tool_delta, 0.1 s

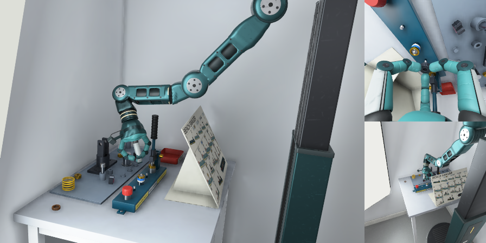R -127 454 1139, 20 97 12, -31 -6 95, 19, tips 0 -18 137, 16 9 136, -14 8 137. Base. Camera 563, 2 25 97, 100 -8 0

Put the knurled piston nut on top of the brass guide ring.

R495478507507494524485t500503498i490495493m511495491 B500500500
